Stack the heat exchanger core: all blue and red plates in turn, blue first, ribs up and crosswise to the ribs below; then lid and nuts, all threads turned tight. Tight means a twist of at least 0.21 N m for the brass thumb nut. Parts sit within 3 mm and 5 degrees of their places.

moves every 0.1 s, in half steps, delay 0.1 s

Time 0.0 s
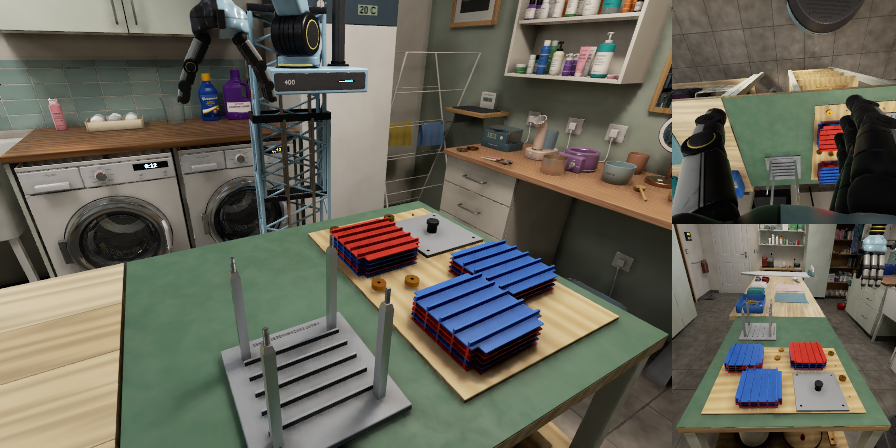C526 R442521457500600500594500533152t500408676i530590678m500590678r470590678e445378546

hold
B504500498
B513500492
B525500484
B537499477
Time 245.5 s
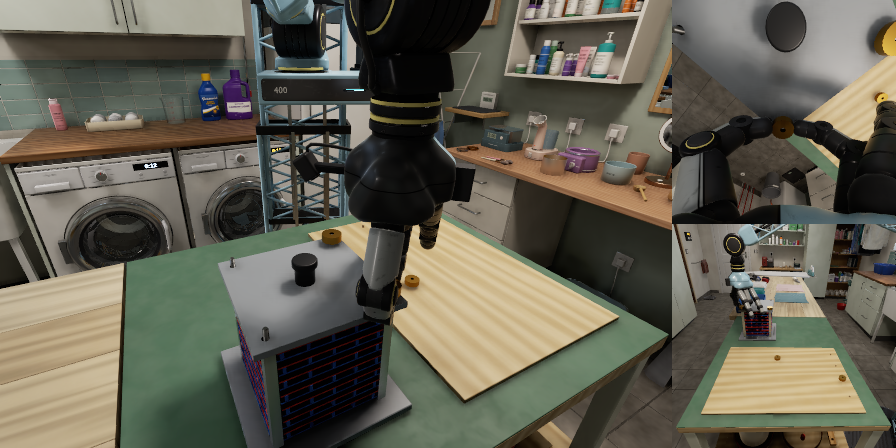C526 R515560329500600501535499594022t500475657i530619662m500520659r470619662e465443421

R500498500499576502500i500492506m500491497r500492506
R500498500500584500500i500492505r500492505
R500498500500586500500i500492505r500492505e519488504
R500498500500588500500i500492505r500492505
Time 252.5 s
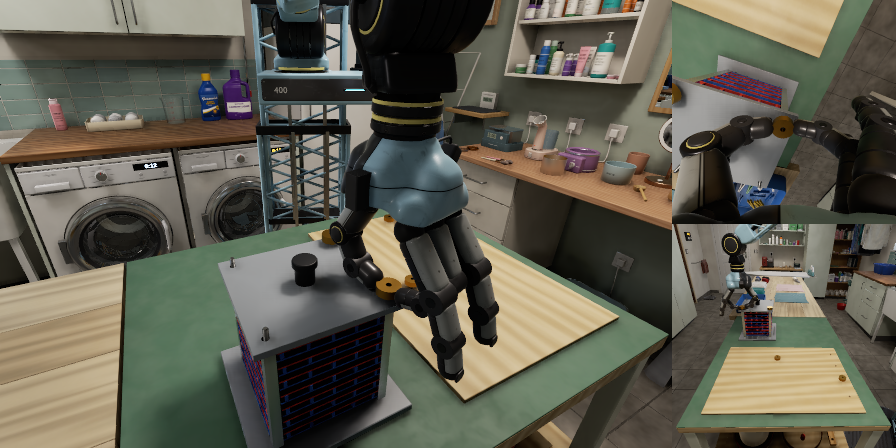C526 R515560328500600500560500420021t500475657i530596676m500520660r470595676e484435425

R499500502500590500500
R499500502500592500500
R499498502500592500500
R499500502502590501500
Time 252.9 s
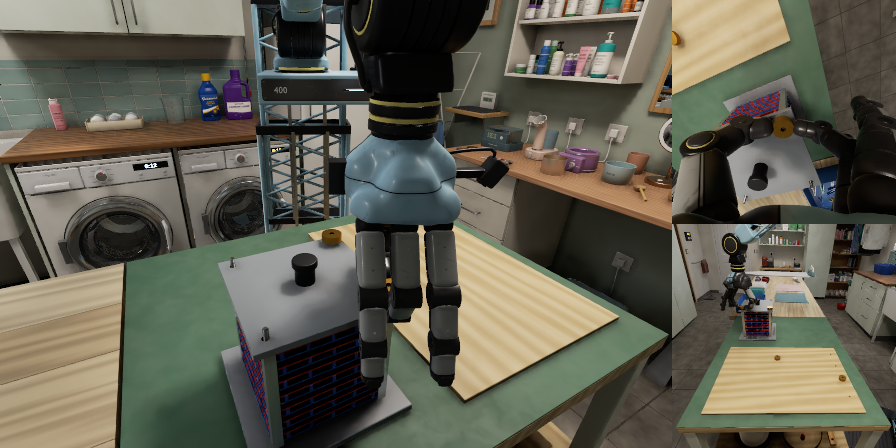C526 R515560328501600500504500400022t500475657i530596676m500520660r470595676e491434426

R500500500500560503500
R502498501499522502500
hold
hold
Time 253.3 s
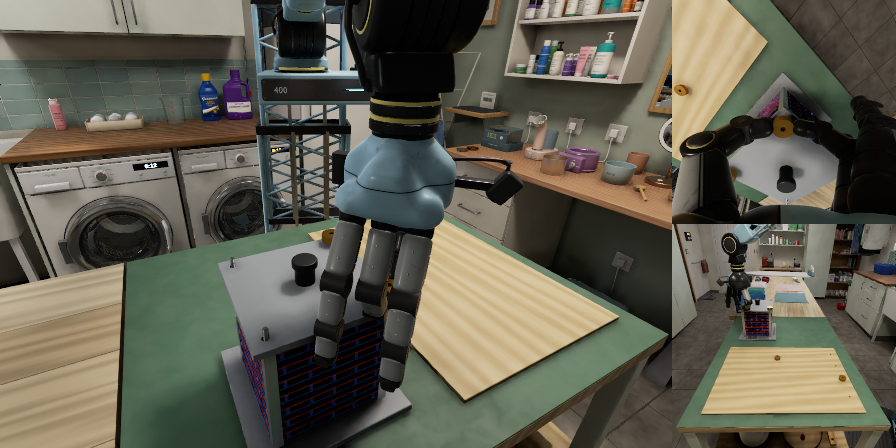C526 R515560328500600500460500408022t500475657i530596676m500520660r470595676e496434427

R500500500500494500500i500499500m500492496
R500500500500488500500t500502499m500496498
R500500500500472500500t500499500i500501500m500500501
R500500500500454500500i500501500m500501500
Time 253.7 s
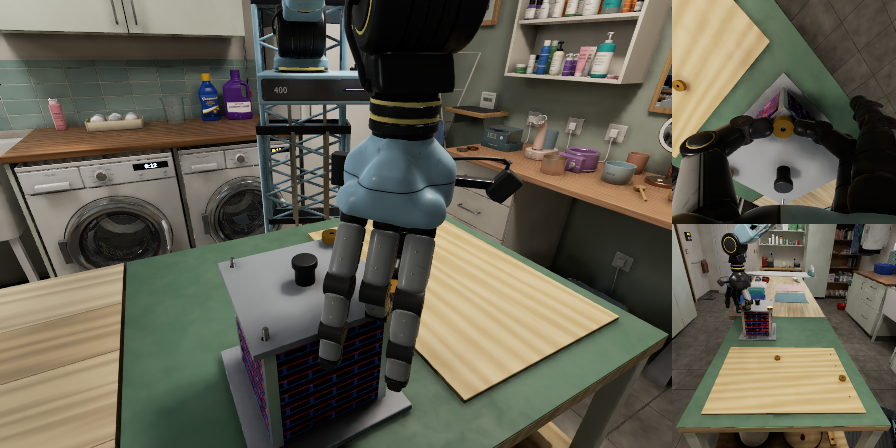C526 R515560328500600500467500406022t500475657i530594676m500521660r470595676e495434427

R500500500501432498500t500499500
R502500501501416498500t500499500m500501499
R499500502500408500500t500497500m500502500
R499498502500406500500t500495500m500504500
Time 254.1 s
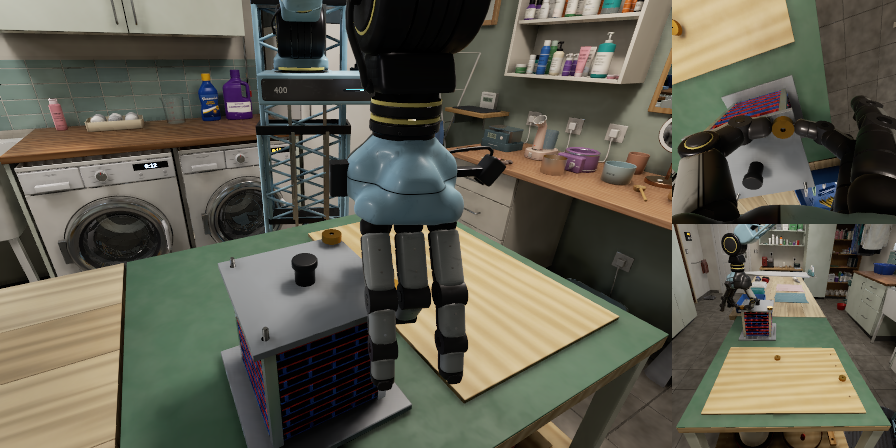C526 R515560328500600500520500402026t500473657i530596676m500523660r470595676e490434426

R500498500500406500500
R500500500500408500500t500499500i500509495m500503500r500510495
R500500500501408498500i500516491r500519489e462510494
R500500500501408498500i500520487r500520488
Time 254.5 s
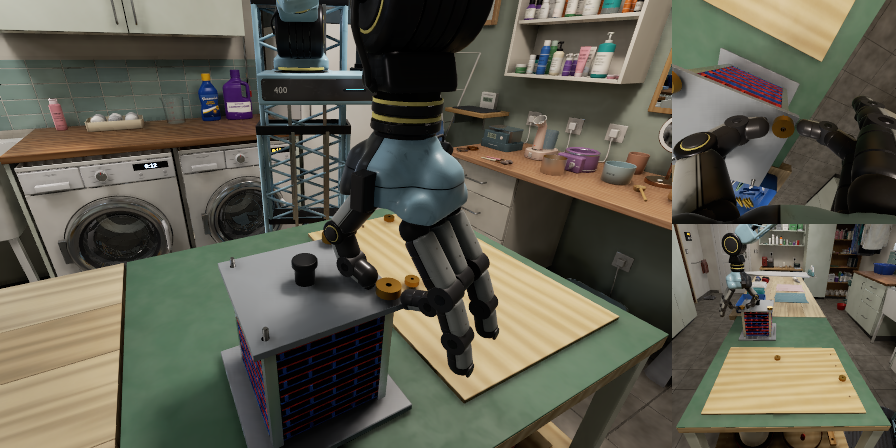C526 R515560328500600500579500439033t500470657i530600674m500526660r470600674e484435425

R500500500500410500500i500516489r500518488
R500500503498412499500i500513490r500511492
R500500503498412499500i500509493r500507494
R497500500500410500500r500503497
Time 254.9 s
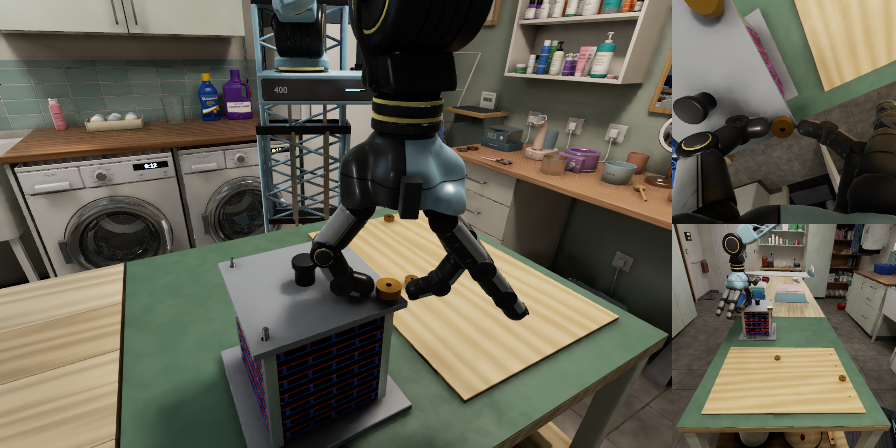C526 R515560328500600500600500504033t500470657i530621660m500527660r470622660e477437424

R500500500500410500500i500502498r500505496
R502500501501412498500
R499500502501412498500i500501499r500503497e468520493
R498500499500412500500i500504497
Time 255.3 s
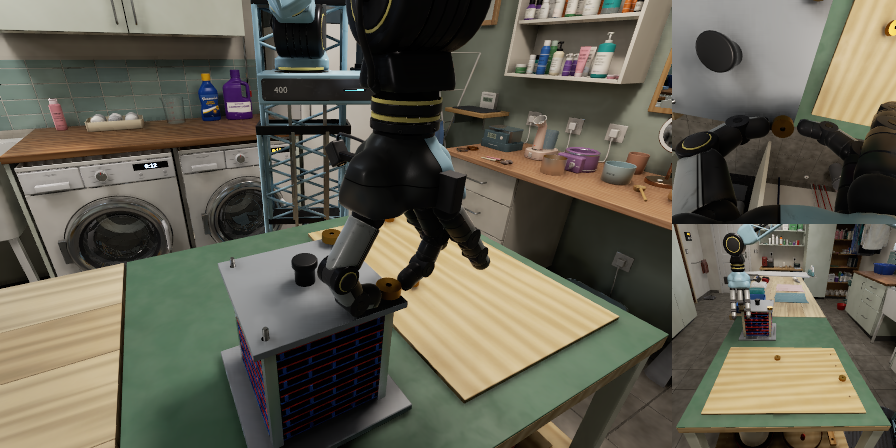C526 R515560329500600500575500566033t500470657i530622660m500527660r470624657e470440422

R498500499500414500500
R502500501500442500500i500502498
R500500500500478500500
hold
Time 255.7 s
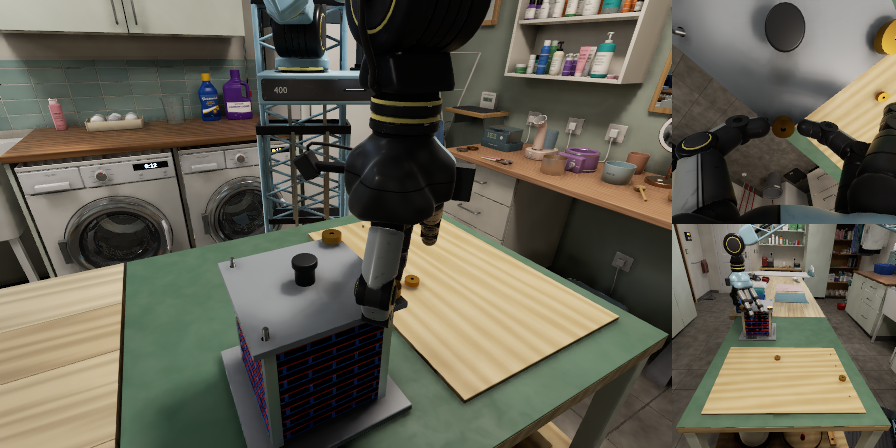C526 R515560328500600500533500594033t500470657i530625656m500527660r470624657e465443421

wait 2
Rt500501501m500498500
Rt500505501m500495500
Rm500495500
Rt500505500m500495500
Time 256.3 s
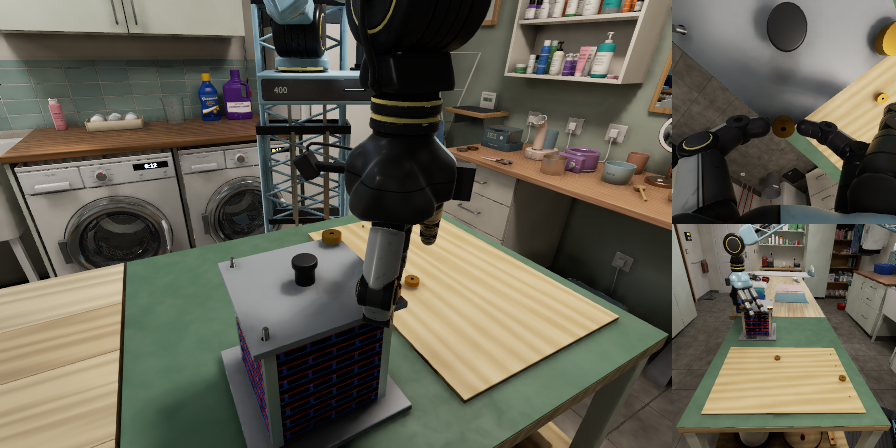C526 R515560328500600500533500594032t500471658i530625656m500526660r470624657e465443421

Rm500495500
Rt500499499i500499501m500498499
Rt500501498i500496504m500495497r500497503
Rt500504497i500493506m500491495r500493506
Ri500493506m500491495r500493506
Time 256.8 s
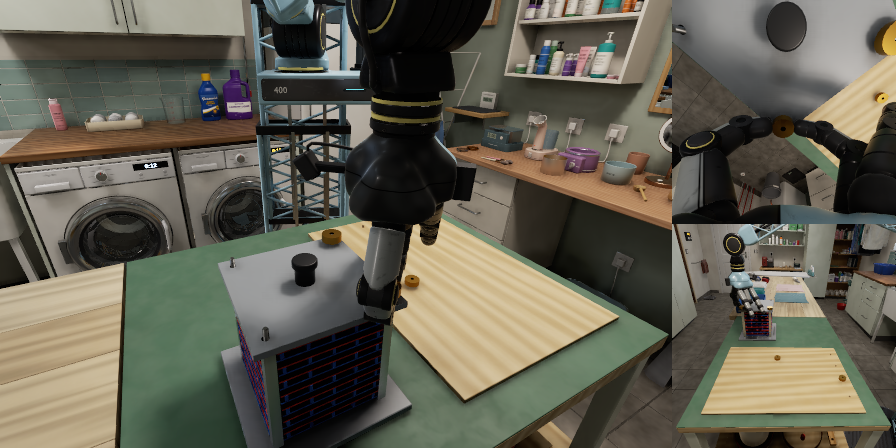C526 R515560328500600500533500594024t500474658i530623658m500521660r470623658e465443421

R500498500498524499500t500506498i500492506m500490496r500492506
R500498500500556500500i500492506r500492506
R500498500500576500500i500492506r500492506
R500500500500584500500i500492505r500492505
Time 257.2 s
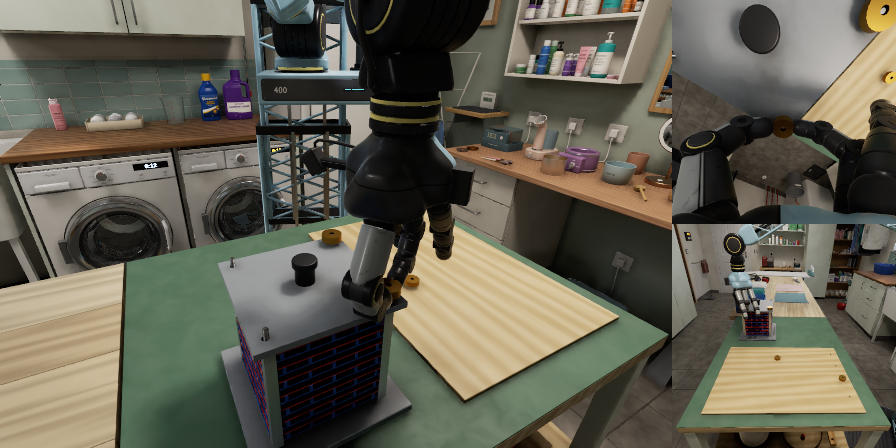C526 R515560328500600500557500582022t500475657i530613666m500520660r470613666e467442422

R500498500500588500500i500492505r500492505e522490501
R500500500502588501500i500493504r500493504
R500500500502588501500i500493504r500492504
R500500500500590500500
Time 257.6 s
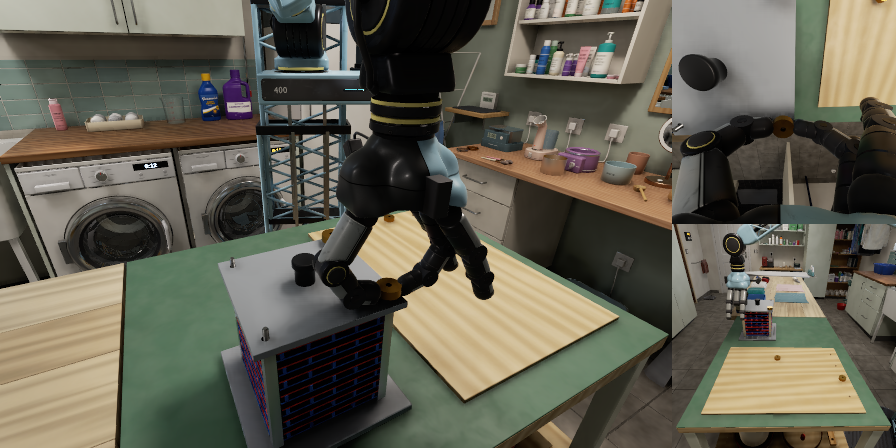C526 R515560328500600500596500529022t500475658i530604672m500520660r470604672e472439423

R500500500500590500500i500495502r500494503
R500500500500590500500i500496502r500494502
R500500500500592503500
R500500500500592503500i500496502
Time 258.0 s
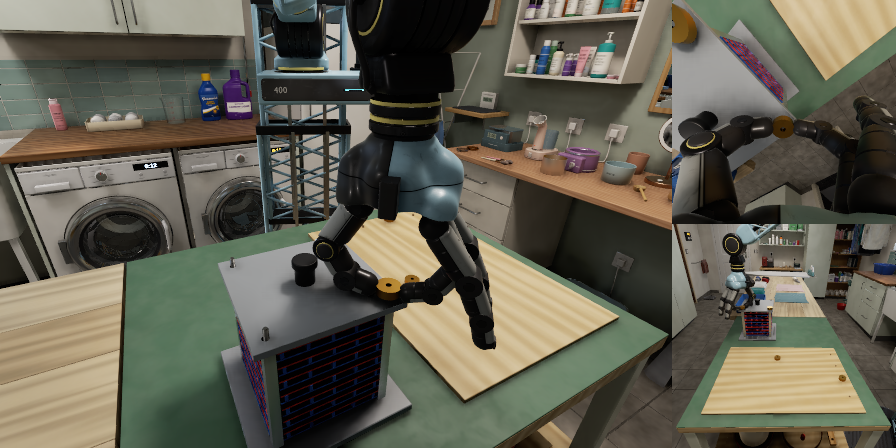C526 R515560328501600500592500462022t500475657i530598675m500520660r470596676e478437424

R500500500500592500500
R498500499500592500500
R497500500500592500500
R499500502499590502500
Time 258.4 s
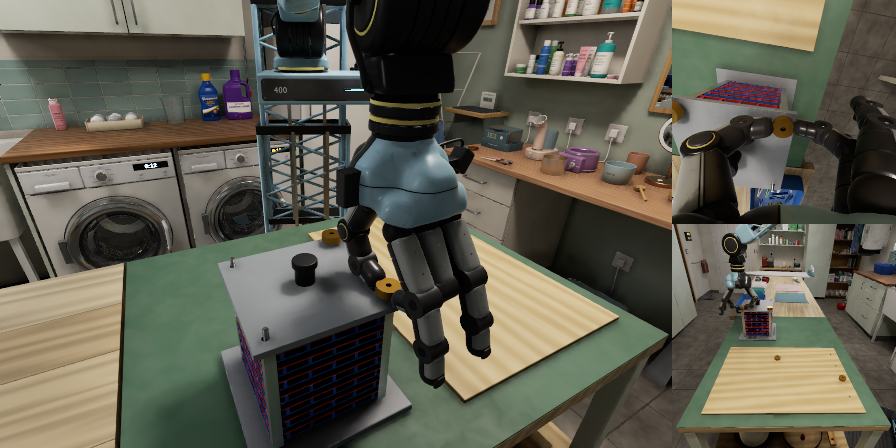C526 R515560328500600500545500411022t500475658i530595676m500520660r470594676e486435425

R499500502500590500500
R500500500502592501500
R500500500502590501500e526500505
R500500500500560500500
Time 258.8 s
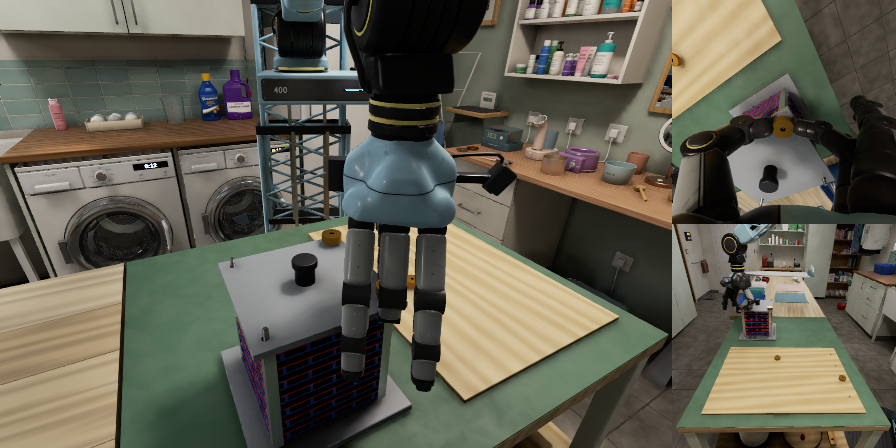C526 R515560328500600500486500401022t500475658i530595677m500520660r470594676e493434426

R500500500500522500500
hold
hold
R500500500500496500500t500503499m500494498
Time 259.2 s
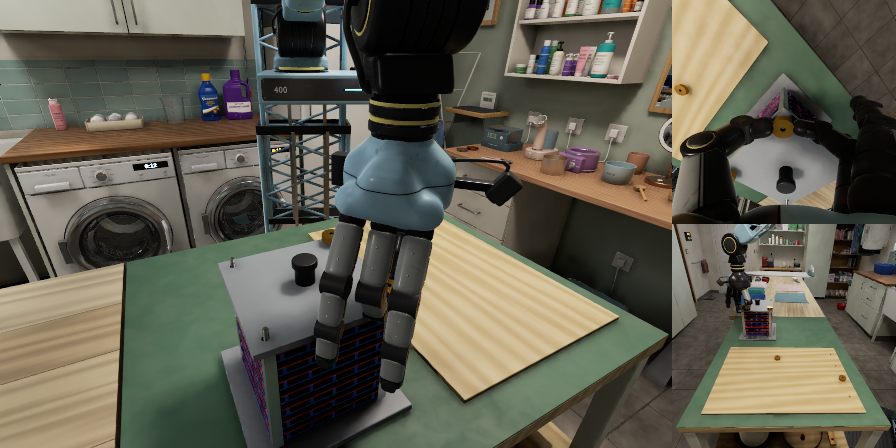C526 R515560328500600500460500408022t500475658i530595677m500520660r470594676e495434426

R500500500500488500500t500501500m500499500
R500500500500472500500t500499500m500501500
R500500500500454500500
R500500500500432500500t500499500m500501500
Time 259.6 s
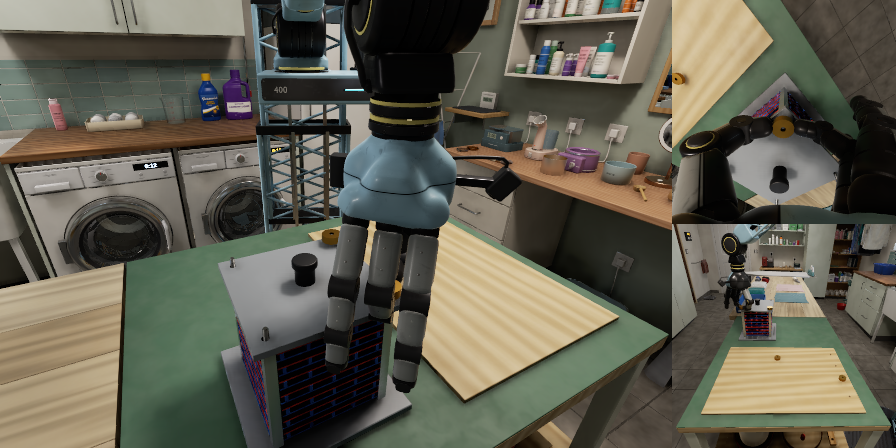C526 R515560328500600500475500403024t500474658i530595677m500522660r470594676e494434426

R500500500500414500500t500499500
R499500502500408500500t500496500i500504498m500505500r500504498
R499500502501408498500t500495500m500505500
R500500500501406498500t500496500m500506500
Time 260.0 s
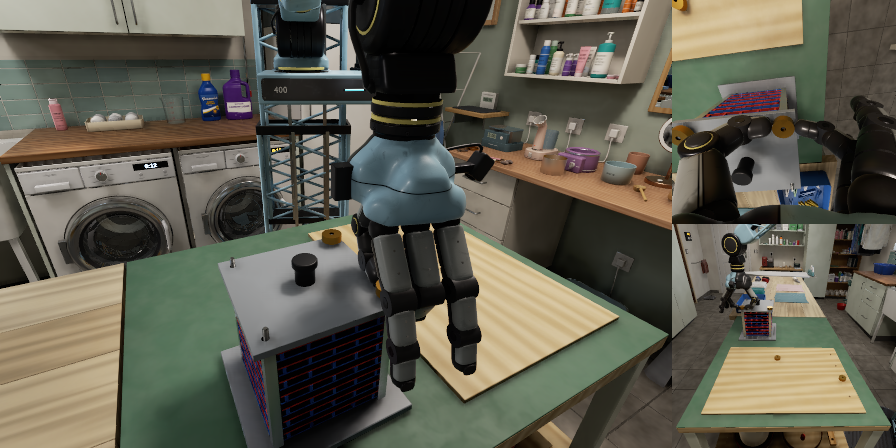C526 R515560328500600500538500407029t500472658i530596676m500524660r470596675e488434425

R500500500498406499500t500499500i500511494m500502500r500511495
R502500501498408499500t500501500i500516490r500514492
R499500502500410500500i500516490r500519488
R499500502500410500500i500515489m500499500r500517489
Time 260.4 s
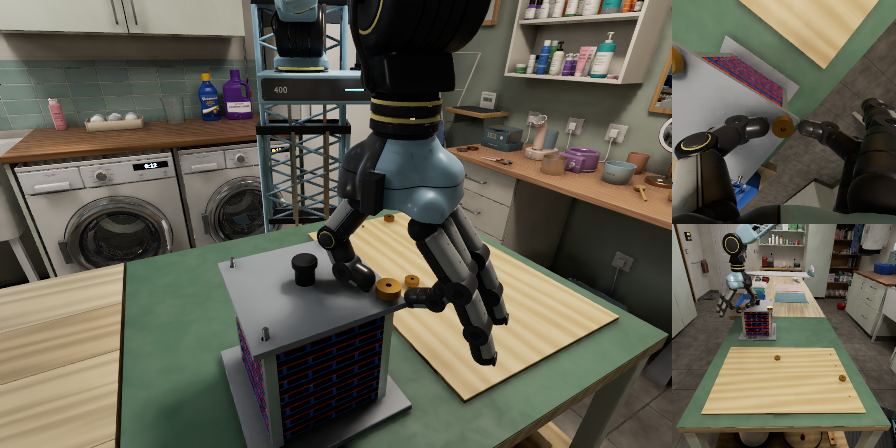C526 R515560328500600500589500454035t500470658i530609668m500528660r470608669e481436424

R500500500500410500500i500511491r500512491
R500500500500410500500
R502500501501412498500i500504497r500503498
R499500502501412498500i500503498r500502498
